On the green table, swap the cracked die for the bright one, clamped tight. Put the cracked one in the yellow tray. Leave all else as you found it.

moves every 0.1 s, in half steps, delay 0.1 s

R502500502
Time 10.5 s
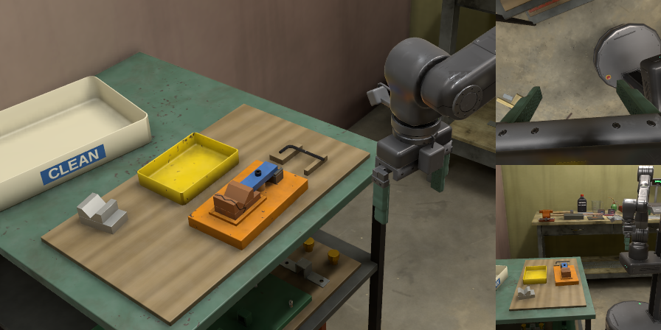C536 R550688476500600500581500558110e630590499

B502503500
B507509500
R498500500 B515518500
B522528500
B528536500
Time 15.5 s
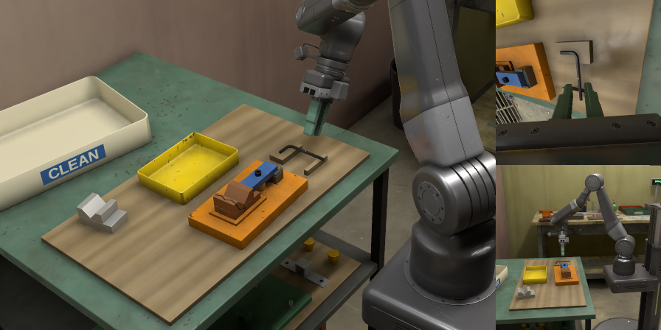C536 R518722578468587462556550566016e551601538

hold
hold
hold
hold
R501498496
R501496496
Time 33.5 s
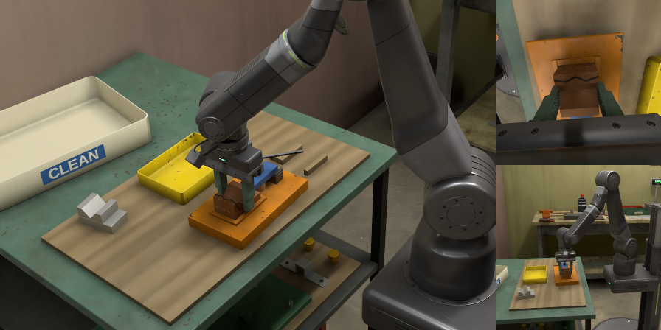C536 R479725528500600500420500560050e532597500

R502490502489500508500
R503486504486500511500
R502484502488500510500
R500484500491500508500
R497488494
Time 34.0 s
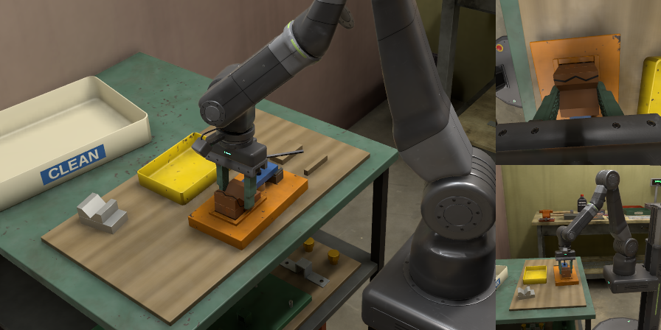C536 R479724528493599490420500560050e535596502

R492490487498500502500
R487488482498500502500
R484480479
R482466481498502500500
R475456496500508500500
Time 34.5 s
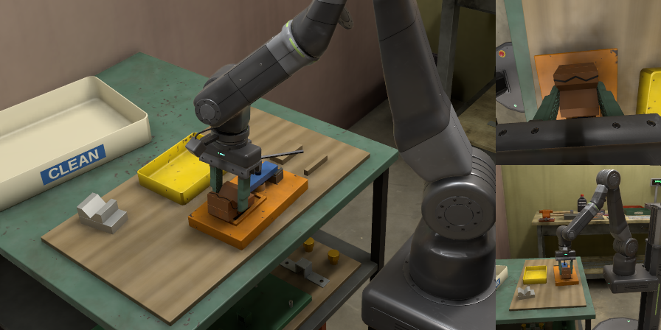C536 R475722524491599489420500561050e535595501

R465454519504516497500
R457462542505526495500
R453472564505532495500
R456486581503534495500
R460496591503536493500
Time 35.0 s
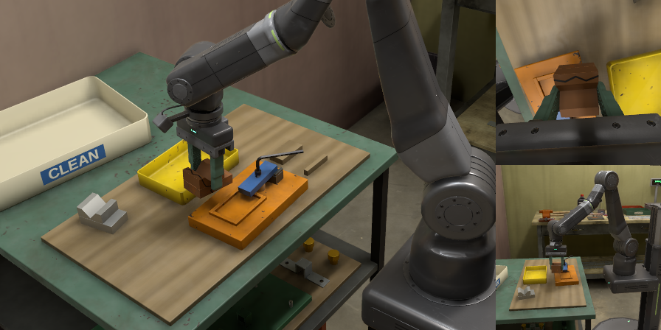C536 R464714534493600493435501576050e533597502

R466506594505536493500
R470512593505534495500
R473514588505532495500
R476512582505530495500
R483508560504524497500
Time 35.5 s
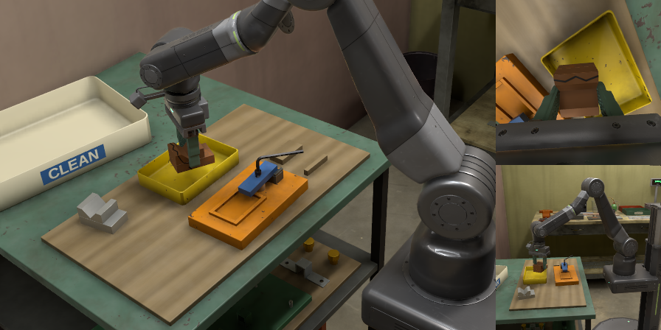C536 R455718559499600498463501593050e519606514

R491504538502514498500
R497498517502506500500
hold
R502492500
hold
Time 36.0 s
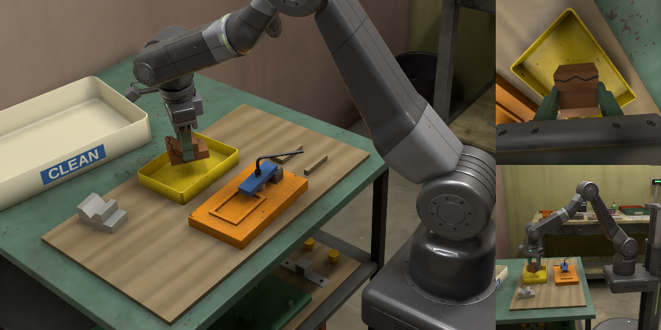C536 R452720567500600500472500596050e514610519

R502494500
R502502500
R502512500
R502526500
R504532497
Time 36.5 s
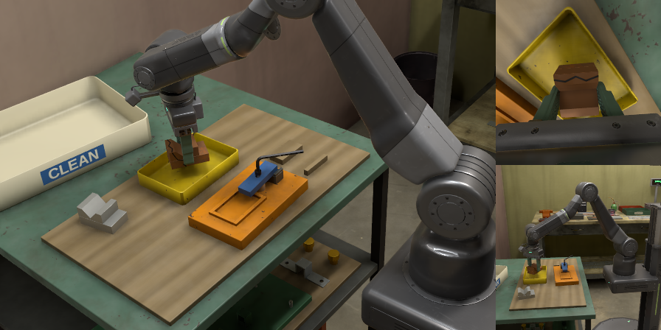C536 R452723567500600500472500596050e513611520

R504530497
R502520500
R502508500
R502500500
R502498500
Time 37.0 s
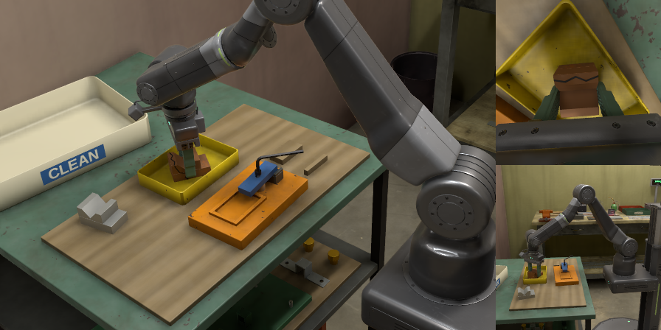C536 R452730567499600500472500596050e510614521

hold
hold
R502492500500500500500
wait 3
R502498500500500500516
hold
hold
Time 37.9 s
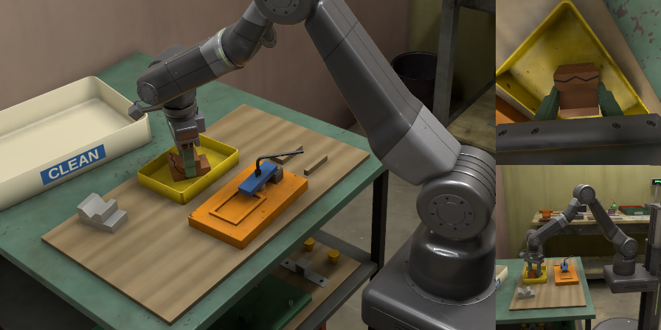C536 R452731567499600500472500596050e510614521

hold
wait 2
R502496500
R502486500502500500500
R502470498502502498500
R497450492499506496500
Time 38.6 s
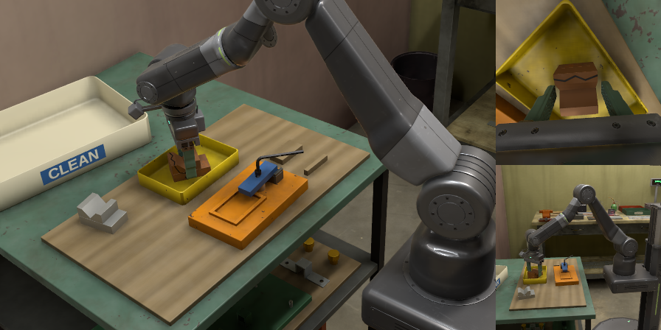C536 R452729567499600500472499596066e510614521

R485440486499512496504
R473446474499522492500
R461458464498528488500
R452472460500532488500
R449482456500532488500
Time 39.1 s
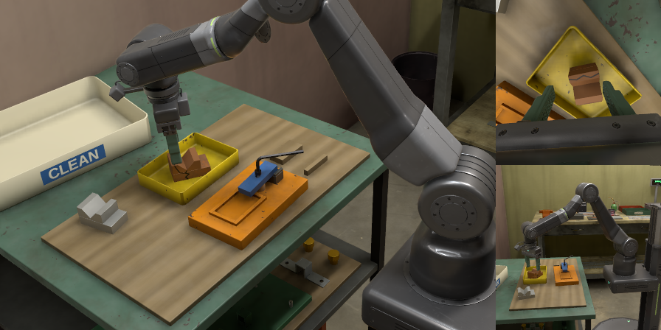C536 R446716562506600499487502599070e510612517

R445490453498532488500
R442498450498532488500
R439504446498532488500
R437506446498532488500
R435510447498532488500
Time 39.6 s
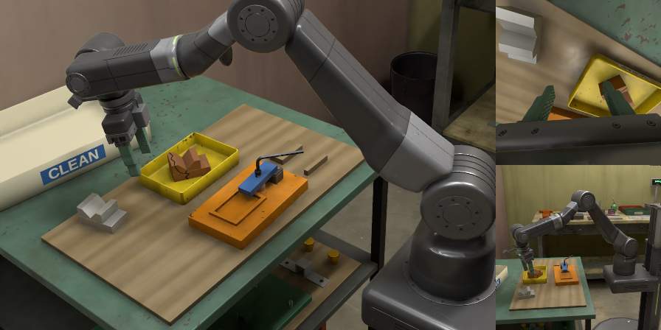C536 R430714548517598495518502598070e498622513

R437512446498530488500
R440512448498528490500
R447510455499524492500
R464506468497518494500
R480504481498510498500
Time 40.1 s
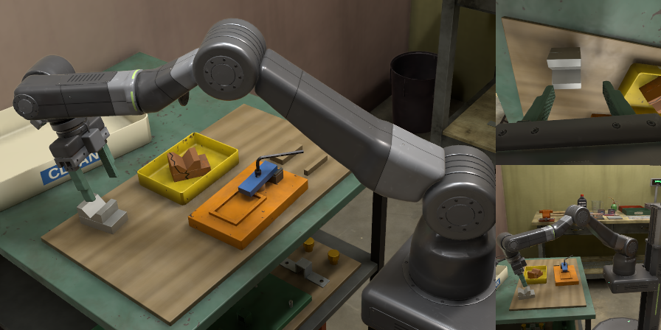C536 R413718534525596488544500590070e483640508

R495500493500504500500
hold
hold
R504512499
R508528499
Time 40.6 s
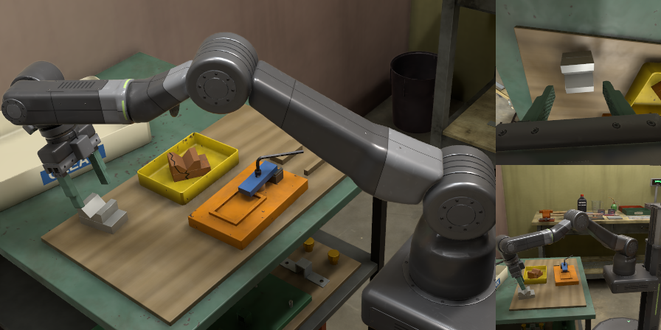C536 R410718532526596486548500587070e481643508

R512546498
R512552498
R509542496
R506524497500500500460
R504510499500500500460
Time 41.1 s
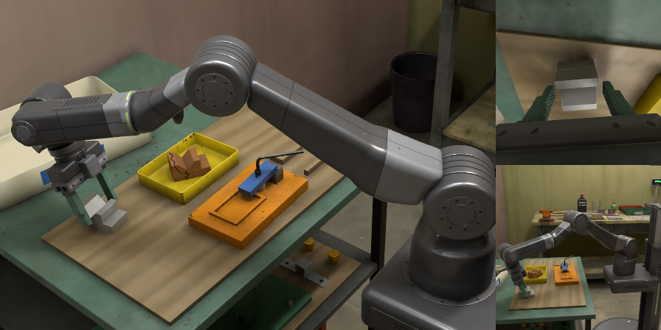C536 R412730531526596486548500587070e480645508

R502504502498500500460
hold
R502498500500500502460
R504498499500500502460
R504498499500500500490
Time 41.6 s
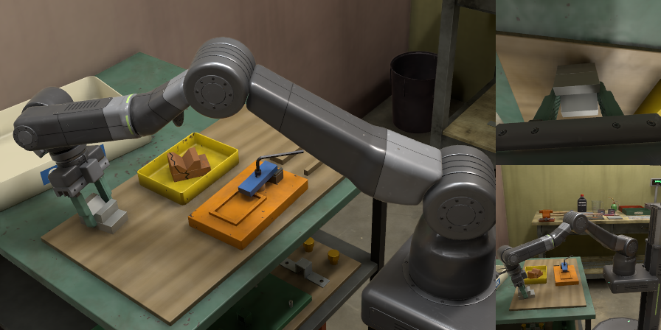C536 R412731531526596485549500587050e480645508

R504498499500500500490
R504498499500500500490
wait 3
R504486499
R504472499500500502500
R508454499499494506500
R512444500496486511500
R516444499495478517500
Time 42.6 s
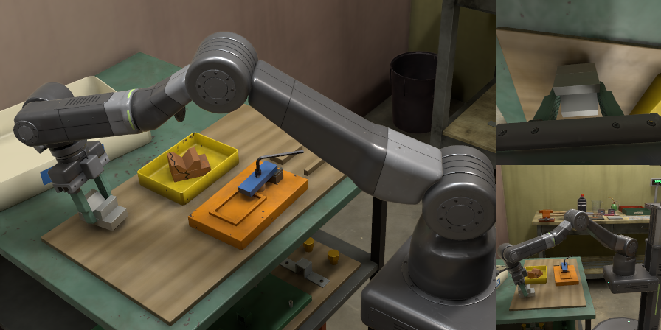C536 R413728531524596486547501588050e482641508

R522452498494474521500
R528460495494472523500
R531466494492472524500
R533468494492472522500
R538470495494472521500
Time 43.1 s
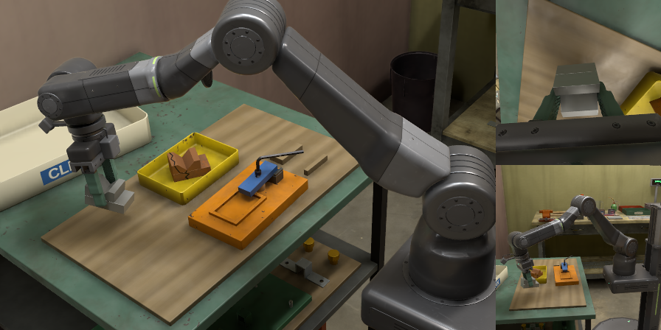C536 R419718530508598484523514596050e494624507

R539472493494472523500
R541472492492470524500
R543472492492470524500
R545474492492472524500
R549476491492472522500
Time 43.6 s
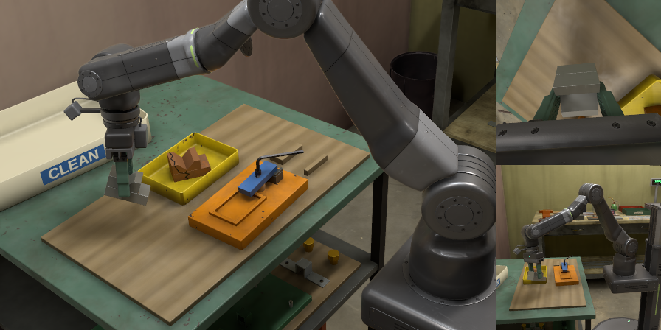C536 R429712528492597478492522597050e509611507

R552478493494472521500
R553480492494472523500
R557480490492472524500
R559480491492472524500
R564482492492470524500
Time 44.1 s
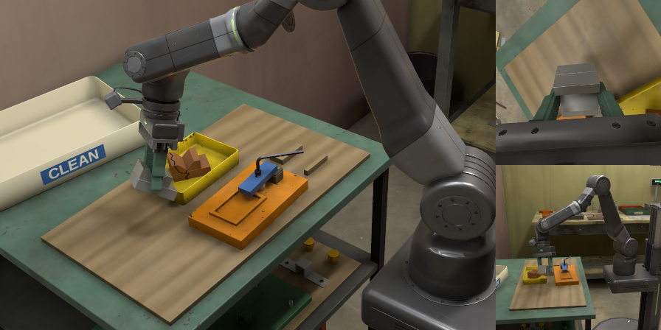C536 R442709525478592467462523590050e523602507

R568484494492470524500
R572488495492472524500
R577492496494472523500
R579498500494472521500
R578506506492474522500
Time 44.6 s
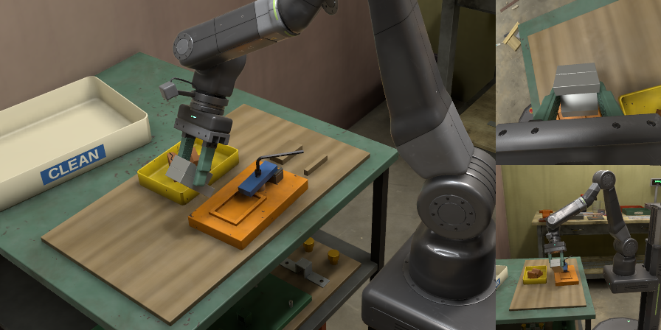C536 R460707523469583454435516574050e537596509

R572514513491476520500
R552518517487484519500
R533520516482494515500
R519516515484500511500
R512508510487500508500
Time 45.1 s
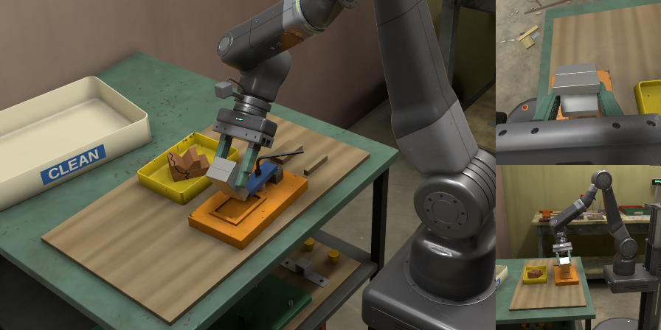C536 R476712526463571441421510561050e539597517

hold
hold
R502494500
R502494500498500500500
hold
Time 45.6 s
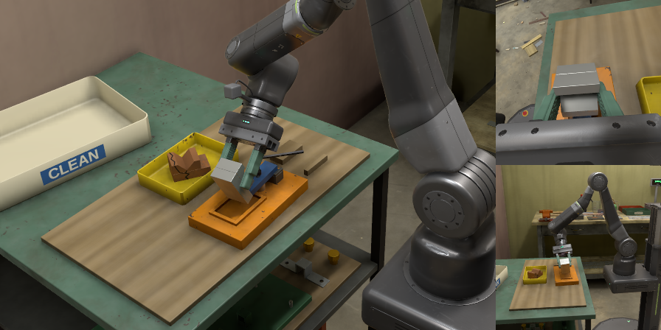C536 R477713527461567437421510560050e537599521

R502496502
R502498502
R502500502
R504502501
R504504501
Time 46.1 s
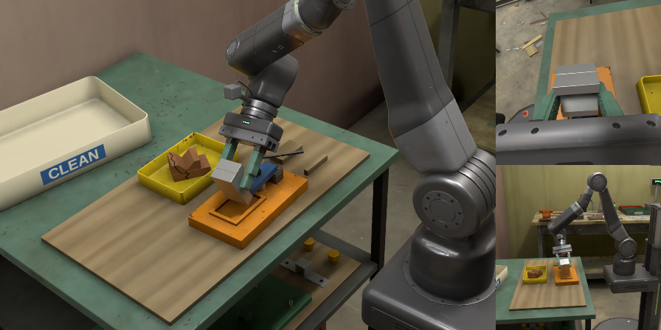C536 R477714528461567437421511560050e536599522

R500502502
R498500502
R502498502503500506500
R506498499508500511500
R508496499508500513500
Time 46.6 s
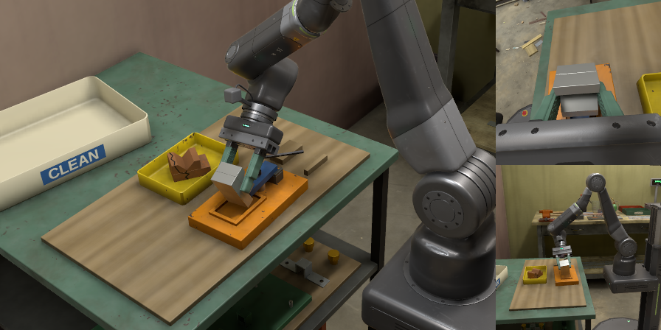C536 R477716528460567437421509560050e535600523

R508496499506500511500
hold
R504494499500500502500
hold
hold
